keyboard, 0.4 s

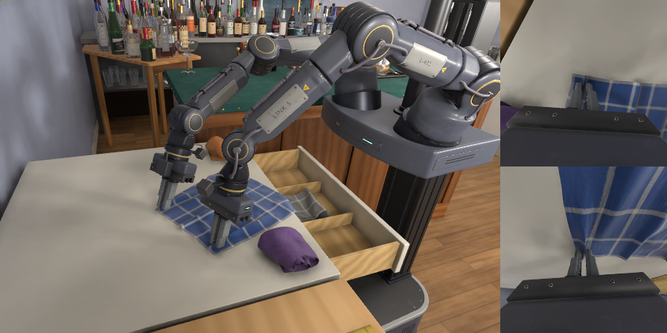R -201 504 684, -24 89 -39, 85 0 -53, 8. L -51 505 554, -19 96 -22, -75 0 66, 8. Base. Camera 1301, 2 49 87, 100 -4 0

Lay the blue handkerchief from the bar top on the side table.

R> a6 w4 z18 L> d5 s5 z14
